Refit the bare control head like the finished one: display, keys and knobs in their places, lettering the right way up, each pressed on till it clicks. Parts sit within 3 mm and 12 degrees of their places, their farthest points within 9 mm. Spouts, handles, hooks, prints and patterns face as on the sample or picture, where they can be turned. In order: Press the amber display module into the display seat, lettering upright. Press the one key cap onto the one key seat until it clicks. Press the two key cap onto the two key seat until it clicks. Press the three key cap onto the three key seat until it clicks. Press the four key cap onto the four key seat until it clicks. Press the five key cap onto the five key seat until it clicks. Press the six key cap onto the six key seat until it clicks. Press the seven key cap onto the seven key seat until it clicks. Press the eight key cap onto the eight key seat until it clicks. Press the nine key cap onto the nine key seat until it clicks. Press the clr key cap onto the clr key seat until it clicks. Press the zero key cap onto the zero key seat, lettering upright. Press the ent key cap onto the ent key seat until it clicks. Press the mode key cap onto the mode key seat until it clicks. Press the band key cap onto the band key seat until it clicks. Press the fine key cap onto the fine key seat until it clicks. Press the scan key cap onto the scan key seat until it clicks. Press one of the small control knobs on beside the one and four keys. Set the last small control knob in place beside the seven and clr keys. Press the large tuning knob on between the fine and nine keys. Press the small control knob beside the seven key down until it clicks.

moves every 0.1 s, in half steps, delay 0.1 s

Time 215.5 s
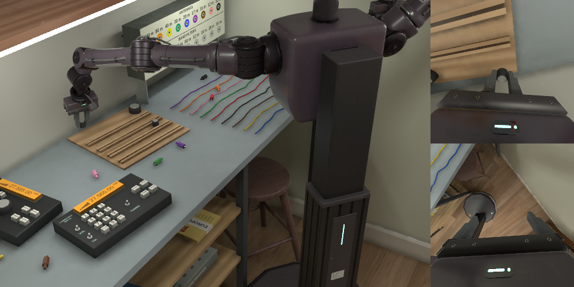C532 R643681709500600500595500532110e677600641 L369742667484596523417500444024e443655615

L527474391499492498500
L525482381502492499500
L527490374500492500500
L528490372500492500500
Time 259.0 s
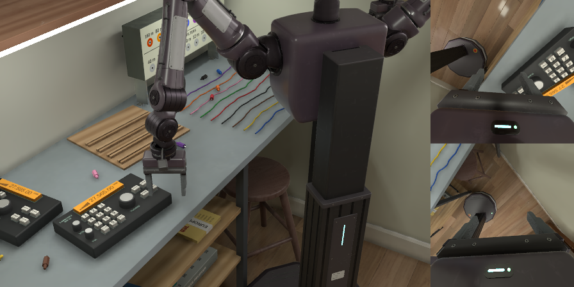C532 R643681709500600500595500532110e676599642 L458728544500600500400500502080e472593582

L489502494500506500460e483510511
L470506488500512500460e468524517
L450510481500520500460e461532511
L425518473500528500500
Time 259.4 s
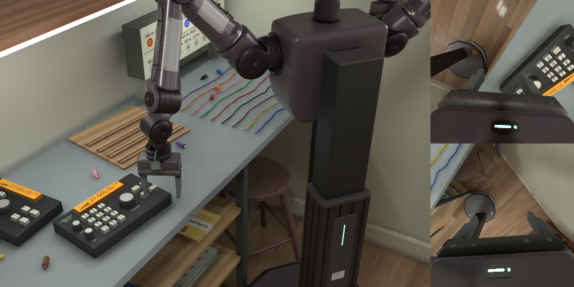C532 R643682709500600500595500532110e676599642 L453729542500600500400500509073e468596584

L405522466500534500460
L394524459500536500460
L392524458501536502461
L393522460501536502500
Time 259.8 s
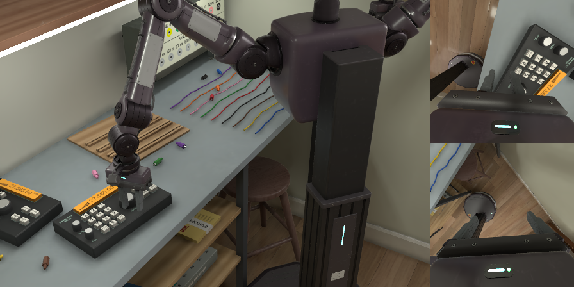C532 R643681709500600500595500532110e676599642 L435733535501600500405501531033e460606580

L398518462500534500500
L411512468498532501500
L428510474499528503500
L454510481501518502500
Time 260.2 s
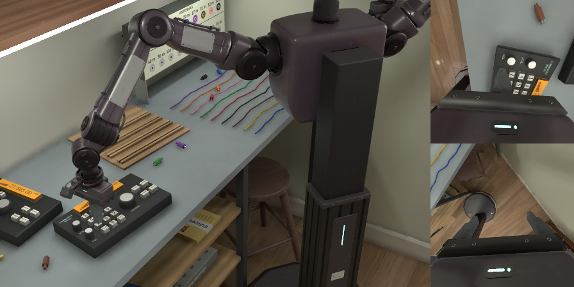C532 R642681709500600500595500532110e676599642 L410738527501600500418501557000e453620574

L477510490501510502500
L492506495
L500502496
hold
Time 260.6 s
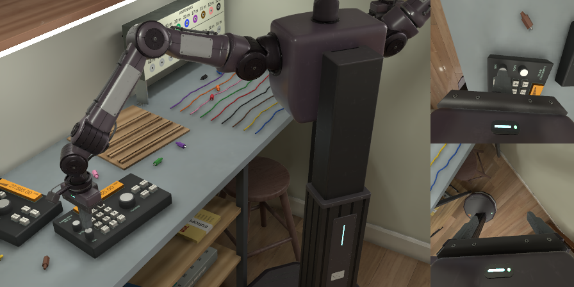C532 R643681709500600500595500532110e676599642 L405740525500600500422500563000e451626571

L502500499
L502500499500502500500
hold
hold
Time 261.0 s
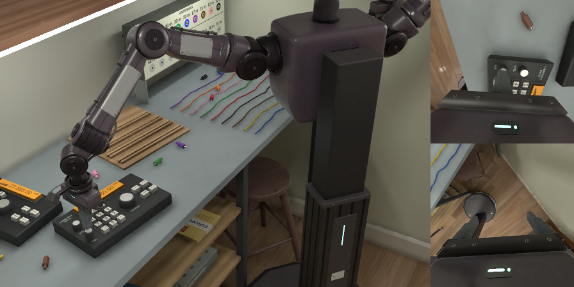C532 R642681709500600500595500532110e676599642 L405741525500600500423500563000e451626571

hold
hold
L504496500
hold
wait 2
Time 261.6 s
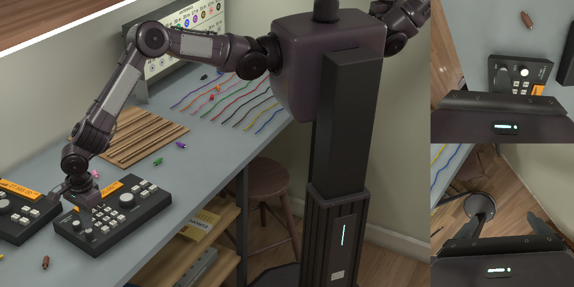C532 R642681709500600500595500532110e676599642 L405740525500600500423500563000e451626571

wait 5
L503502501
L501506502
L502514499
L502520499
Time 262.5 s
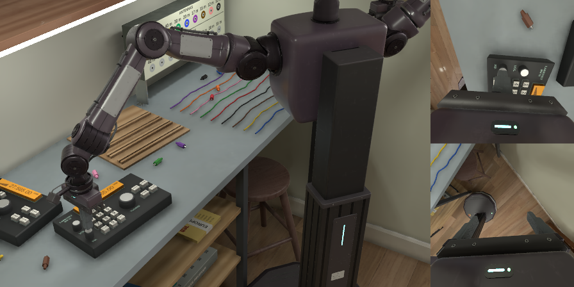C532 R643681709500600500595500532110e676599642 L405741525500600500423500563000e451627571

L502522499
L502520499
L504522499
L504524499
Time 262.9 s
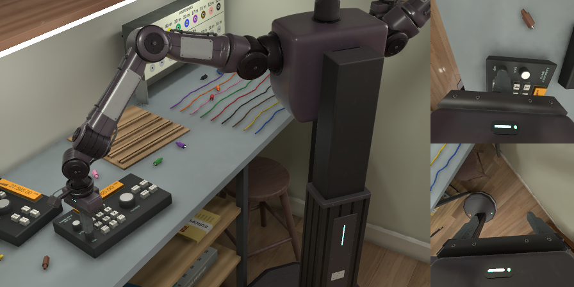C532 R643682709500600500595500532110e676599642 L405744525499600500423500563000e450629571

hold
hold
hold
L504518499
L504512499
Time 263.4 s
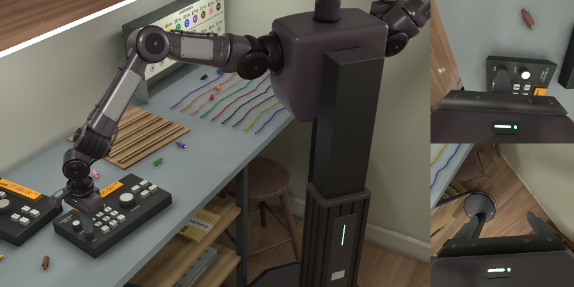C532 R643682709500600500595500532110e676599642 L405744526499600500423499563000e450630570

L507492497499498498500
L515466494499496498540
L531438486500492500540
L554422479501488502540e522440513
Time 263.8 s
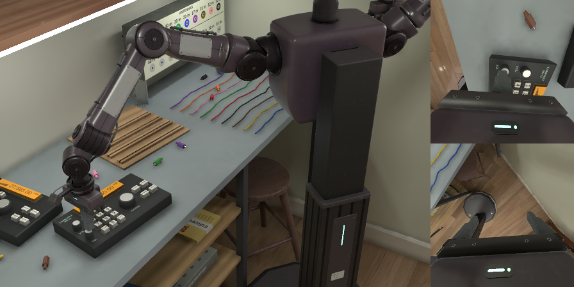C532 R642681709500600500595500532110e676599642 L407740524500600500421500562000e451626571

L581430471500482500540
L597448463500478500540
L606472457502478499540
L607490455502480499540
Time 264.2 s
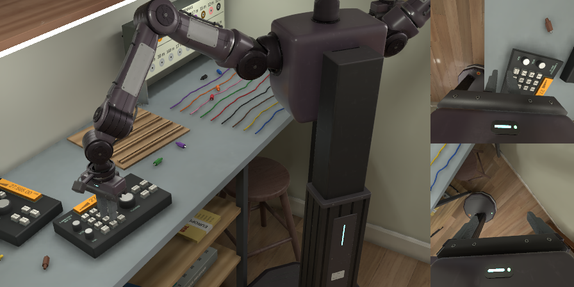C532 R643681709500600500595500532110e676599642 L425726517499600500413500550027e457613573

L600502460500480500540
L588506466500480500531
L564504476499484498500
L540502482499490498500
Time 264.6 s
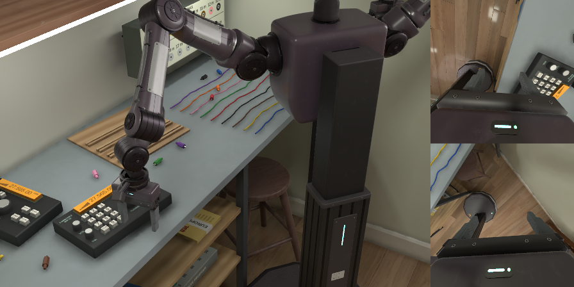C532 R643681709500600500595500532110e676599642 L444727510499600500407499537078e462610569

L521502492
L506500498500498500500
hold
hold
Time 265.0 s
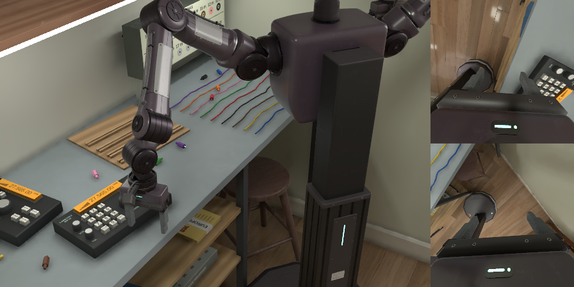C532 R643681709500600500595500532110e676599642 L449727508500600500405500532080e463610567

L502500499
hold
hold
hold
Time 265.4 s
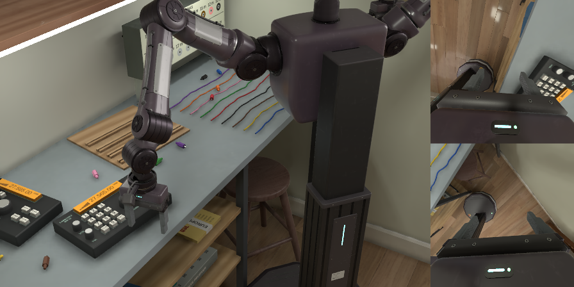C532 R643681709500600500595500532110e676599642 L449727508500600500405500532080e462610567

L500500500
hold
hold
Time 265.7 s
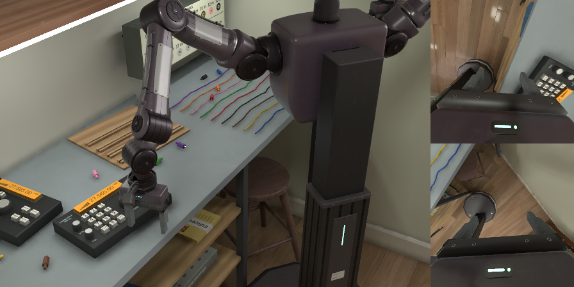C532 R643681709500600500595500532110e676599642 L449727508500600500405500532080e462610567

L502500499
hold
hold
hold
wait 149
done
